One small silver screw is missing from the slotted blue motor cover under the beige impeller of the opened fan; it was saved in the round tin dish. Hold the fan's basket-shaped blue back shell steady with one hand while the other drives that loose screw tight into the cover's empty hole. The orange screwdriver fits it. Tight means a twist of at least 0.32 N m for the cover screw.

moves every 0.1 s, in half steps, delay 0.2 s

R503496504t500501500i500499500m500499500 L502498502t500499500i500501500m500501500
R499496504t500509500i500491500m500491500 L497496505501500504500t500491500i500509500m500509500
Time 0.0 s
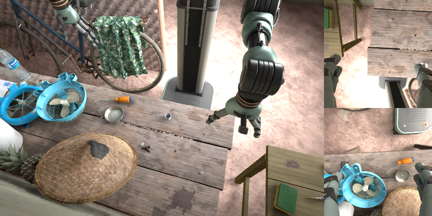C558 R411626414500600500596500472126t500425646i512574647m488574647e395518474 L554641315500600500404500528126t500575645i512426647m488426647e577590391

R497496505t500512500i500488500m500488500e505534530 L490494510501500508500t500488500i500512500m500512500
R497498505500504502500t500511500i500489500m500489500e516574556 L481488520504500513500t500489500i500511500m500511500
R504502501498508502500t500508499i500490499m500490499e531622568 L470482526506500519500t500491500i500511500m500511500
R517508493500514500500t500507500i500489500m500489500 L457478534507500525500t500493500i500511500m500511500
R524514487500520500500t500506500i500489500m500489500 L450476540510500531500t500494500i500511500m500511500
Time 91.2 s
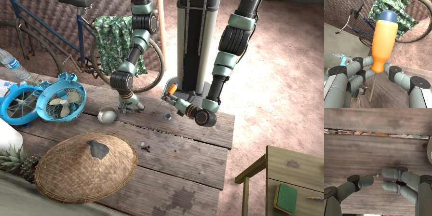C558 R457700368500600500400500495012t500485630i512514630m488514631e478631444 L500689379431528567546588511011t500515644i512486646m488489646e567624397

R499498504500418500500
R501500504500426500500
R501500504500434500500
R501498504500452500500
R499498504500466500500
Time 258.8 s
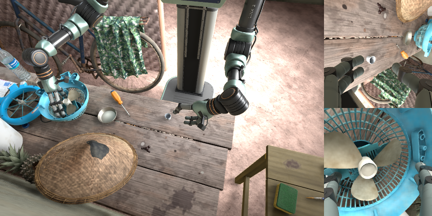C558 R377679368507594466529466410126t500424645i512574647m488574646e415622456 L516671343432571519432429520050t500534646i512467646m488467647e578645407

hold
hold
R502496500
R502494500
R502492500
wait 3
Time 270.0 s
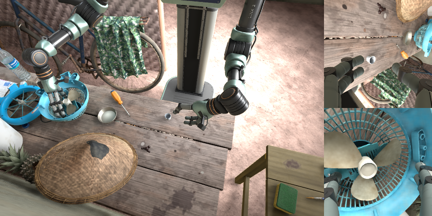C558 R377679368507594466529466410126t500425645i512574647m488574646e415622456 L516671343432571519432429520050t500534646i512467646m488467647e578645407

hold
hold
hold
R500496500
hold
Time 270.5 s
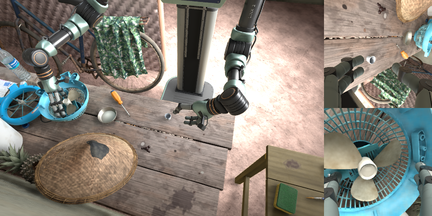C558 R377679368507594466529466410126t500425645i512574647m488574646e415622456 L516671343432571519432429520050t500534646i512467646m488467647e578645407

hold
R502496502
hold
R500496502
hold
hold
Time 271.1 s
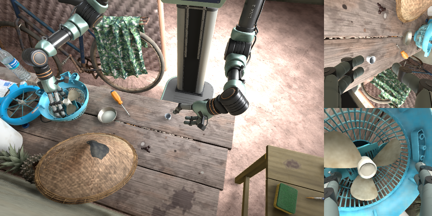C558 R377679368507594466529466410126t500425645i512574647m488574646e415622455 L516671343432571519432429520050t500534646i512467646m488467647e578645407

R502496502
hold
R504494501
R504492499
R502486498
R500480498
R496474499500504500500
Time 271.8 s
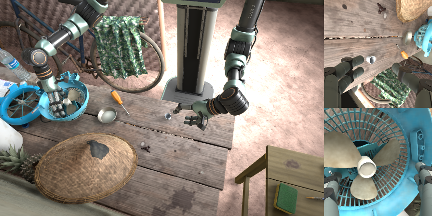C558 R377678368507594466529466410126t500425645i512574647m488574646e415622455 L516671343432571519432429520050t500534646i512467646m488467647e578645407

R491472497500510500500
R483474495500520500500
R479478496500528500500
R477486498500534502500
R475492498500536502500
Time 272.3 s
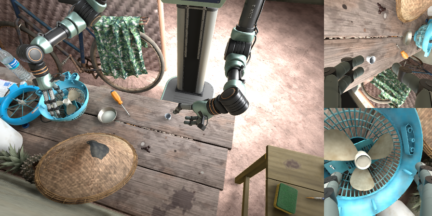C558 R373672366503594466516466407126t500425645i512574647m488574646e413620454 L516671343432571519432429520050t500534646i512467646m488467647e578645407

R475496498498538500500
R476496500498538500500
R476498504500538500500
R478498504500538500500
R481498506500538502500
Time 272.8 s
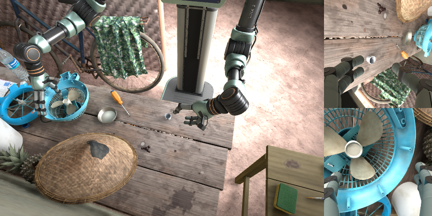C558 R367671366492594466488466407126t500425645i512574647m488574646e413620453 L516671343432571519432429520050t500534646i512467646m488467647e578645407

R481496508500538502500
R481496509500538500500
R480496512500538500500
R482498511500538500500
R484498511500536500500
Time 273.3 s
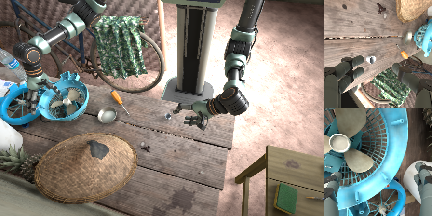C558 R360671368480594472453466418126t500425645i512574647m488574646e414620452 L516671343432571519432429520050t500534646i512467646m488467647e578645407

R486498513502536500500
R486500513504534499500
R486506513507532495500
R488512510508528490500
R491514506508520490500
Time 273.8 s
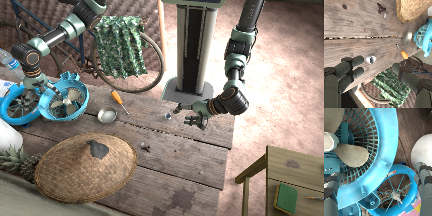C558 R355672371475595482429469437126t500425645i512574647m488574646e415620448 L516671343432571519432429520050t500534646i512467646m488467647e578645407

R494516503508512490500
R498514502507506493500
R502510502503502495500
hold
hold
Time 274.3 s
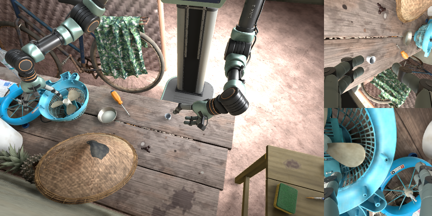C558 R353677372481598491420479443126t500425645i512574647m488574646e415618439 L516671343432571519432429520050t500534646i512467646m488467647e578645407

R502496502
hold
R502498502
R501504506
R502512510
R504514511
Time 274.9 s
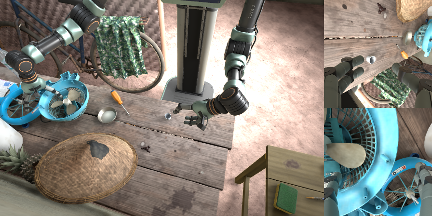C558 R353678373481598491421479443126t500425645i512574647m488574646e415618439 L516671343432571519432429520050t500534646i512467646m488467647e578645407

R506514509
R505510505
hold
R504500501
R504500501
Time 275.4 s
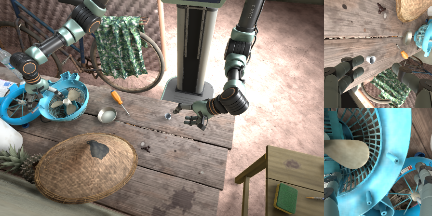C558 R354681374481598491421479443126t500425645i512574647m488574646e416619441 L516671343432571519432429520050t500534646i512467646m488467647e578645407

hold
hold
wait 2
R505496503
hold
R505496503
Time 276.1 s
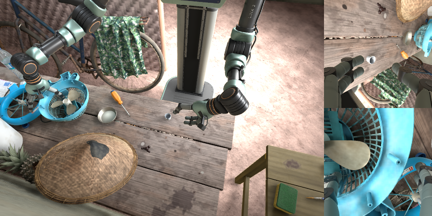C558 R354681374481598491421479443126t500425645i512574647m488574646e416619441 L516671343432571519432429520050t500534646i512467646m488467647e578645407

hold
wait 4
R504496501
R505496503
hold
hold
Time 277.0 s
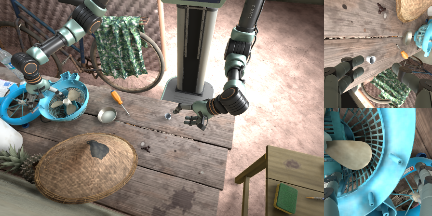C558 R355681374481598491421479443126t500425645i512574647m488574646e416620442 L516671343432571519432429520050t500534646i512467646m488467647e578645407

hold
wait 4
R502494500
hold
R502494502
R505494503
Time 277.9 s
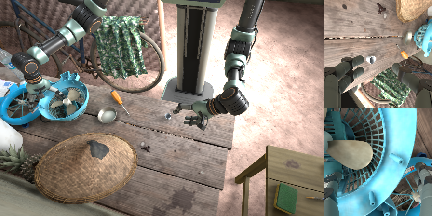C558 R355681374481598491421479443126t500425645i512574647m488574646e416620442 L516671343432571519432429520050t500534646i512467646m488467647e578645407

hold
R505496503
hold
R502498502
hold
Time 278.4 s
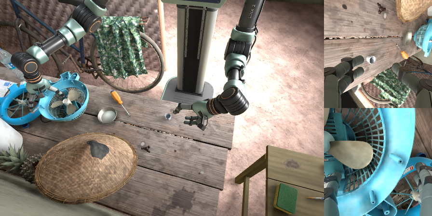C558 R355680374481598491421479443126t500425645i512574647m488574646e416620443 L516671343432571519432429520050t500534646i512467646m488467647e578645407

R502498502
R502498502
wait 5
R502498502
hold
R500498502
hold
hold
hold
hold
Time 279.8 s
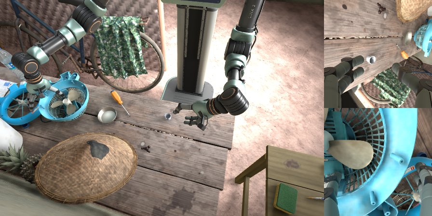C558 R355681375481598491421479443126t500425645i512574647m488574646e416620442 L516671343432571519432429520050t500534646i512467646m488467647e578645407

hold
hold
R502498500
hold
hold
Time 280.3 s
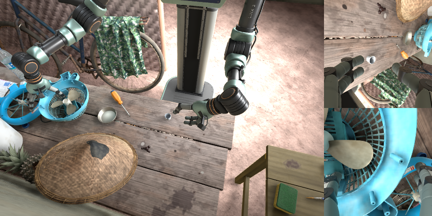C558 R355681374481598491421479443126t500425645i512574647m488574646e416620442 L516671343432571519432429520050t500534646i512467646m488467647e578645407

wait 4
R502496502
hold
R502494502
R503494504
R503494504
R505496503
hold
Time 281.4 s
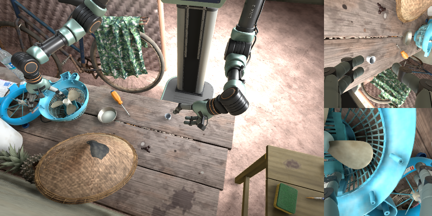C558 R355681375481598491421479443126t500425645i512574647m488574646e416620443 L516671343432571519432429520050t500534646i512467646m488467647e578645407

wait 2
R502498502
hold
R500498502
R500498502
R502498500
R502498500
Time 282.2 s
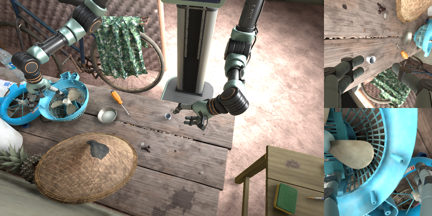C558 R355681375481598491421479443126t500425645i512574647m488574646e416620443 L516671343432571519432429520050t500534646i512467646m488467647e578645407

hold
hold
R502498500
hold
hold
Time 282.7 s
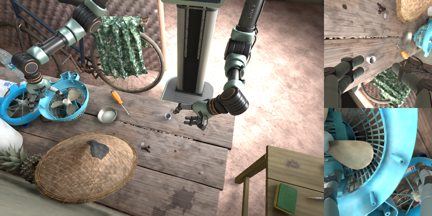C558 R355681374481598491421479443126t500425645i512574647m488574646e416620442 L516671343432571519432429520050t500534646i512467646m488467647e578645407

hold
hold
hold
hold
hold
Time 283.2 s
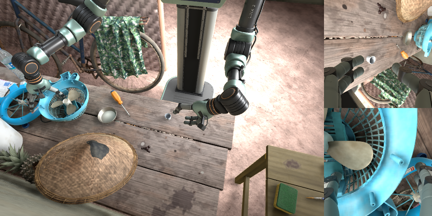C558 R355681374481598491421479443126t500425645i512574647m488574646e416620442 L516671343432571519432429520050t500534646i512467646m488467647e578645407

hold
hold
R503498504
hold
R500498502
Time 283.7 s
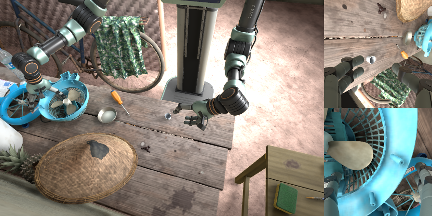C558 R355681374481598491421479443126t500425645i512574647m488574646e416620442 L516671343432571519432429520050t500534646i512467646m488467647e578645407

R500498502
hold
hold
hold
hold
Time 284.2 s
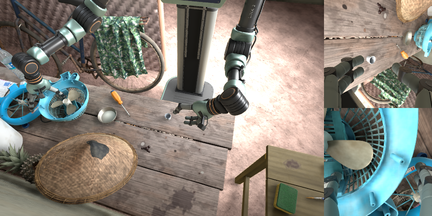C558 R355682374481598491421479443126t500425645i512574647m488574646e416620442 L516671343432571519432429520050t500534646i512467646m488467647e578645407

hold
Rt500501500
hold
hold
hold
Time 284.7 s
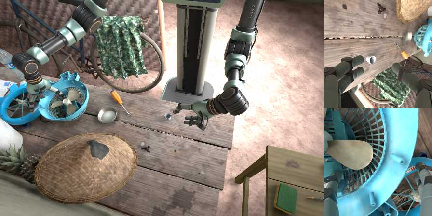C558 R355682375481598491420479443126t500425645i512574647m488574646e416620442 L516671343432571519432429520050t500534646i512467646m488467647e578645407

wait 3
R500498502
hold
Rt500500501
R502498500
hold
hold
R502498502500500500500
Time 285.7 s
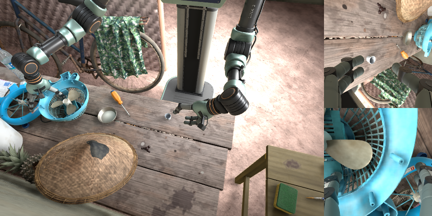C558 R355682374481598491420479443126t500425646i512574647m488574646e416620442 L516671343432571519432429520050t500534646i512467646m488467647e578645407

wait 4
R502496502
Rt500501499
R500496502
R500496500
hold
Rt500499500
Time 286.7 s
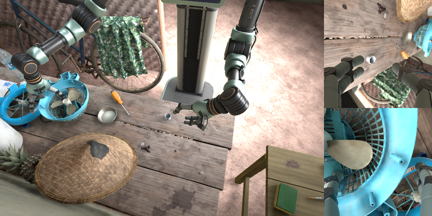C558 R354681374481598491420479443126t500426645i512574647m488574646e416619441 L516671343432571519432429520050t500534646i512467646m488467647e578645407

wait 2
R500492500
R500488500
R498484500502502502500
R500482502507504505500
R505480507509506506500
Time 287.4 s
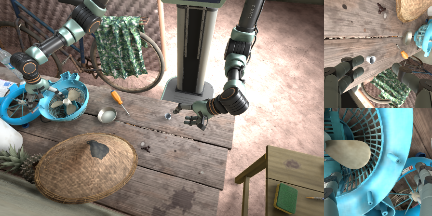C558 R354680374481598492420479443126t500425645i512574647m488574646e416619441 L516671343432571519432429520050t500534646i512467646m488467647e578645407

R508484513512508508500
R511490518512510508500
R514494520512510508500
R514496522510512508500
R512498522508512509500
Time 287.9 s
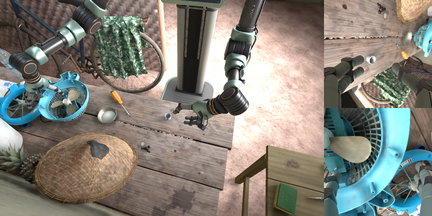C558 R355677377475597502418479447126t500425645i512574647m488574646e418621441 L516671343432571519432429520050t500534646i512467646m488467647e578645407

R510500521505510505500
R509504515502506502500
R506508509
R503510506
R503510504
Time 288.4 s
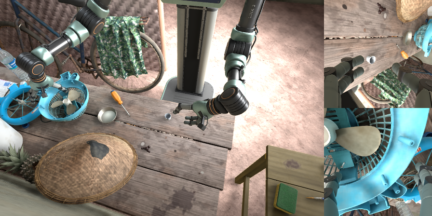C558 R357678382471595509415478453126t500425645i512574647m488574646e419623443 L516671343432571519432429520050t500534646i512467646m488467647e578645407

R502506502
hold
hold
hold
R502498500
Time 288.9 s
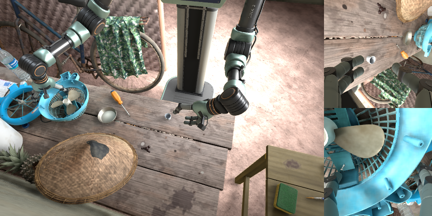C558 R357680382471595509415478452126t500425645i512574647m488574646e419623443 L516671343432571519432429520050t500534646i512467646m488467647e578645407

R500502500
R500502500
R502500500
R502498498
hold
hold
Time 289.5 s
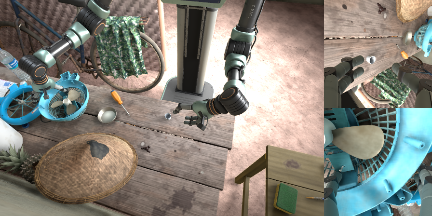C558 R357681381471595509415478452126t500425645i512574647m488574646e419623442 L516671343432571519432429520050t500534646i512467646m488467647e578645407

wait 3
R502498500
hold
R502496500
R502494500
hold
R502496500
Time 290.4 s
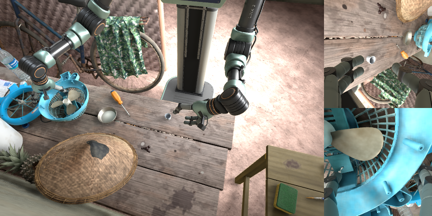C558 R357681381471595509415478452126t500425645i512574647m488574646e420623441 L516671343432571519432429520050t500534646i512467646m488467647e578645407

R502496500
hold
hold
hold
hold
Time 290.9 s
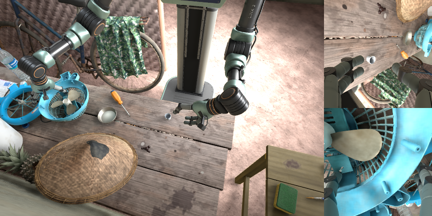C558 R357681380471595509415478452126t500425645i512574647m488574646e420623441 L516671343432571519432429520050t500534646i512467646m488467647e578645407

R502496502
R502496500
hold
R500496500
R500496500
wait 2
R502496500
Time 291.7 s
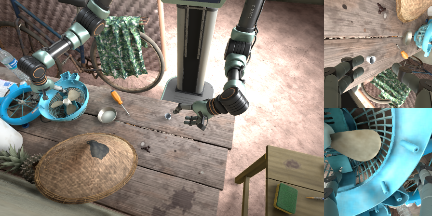C558 R357681380471595509415478452126t500425645i512574647m488574646e420623440 L516671343432571519432429520050t500534646i512467646m488467647e578645407

hold
hold
R502498502
hold
hold
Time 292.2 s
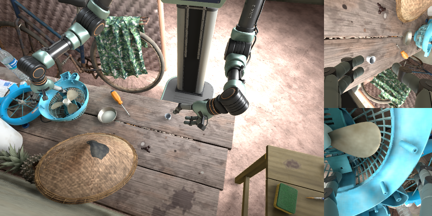C558 R357681380471595509415478452126t500425645i512574647m488574646e420623440 L516671343432571519432429520050t500534646i512467646m488467647e578645407

hold
hold
hold
hold
hold
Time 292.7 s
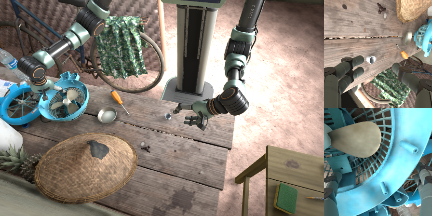C558 R357681380471595509415478452126t500425645i512574647m488574646e420623440 L516671343432571519432429520050t500534646i512467646m488467647e578645407

hold
hold
hold
hold
hold
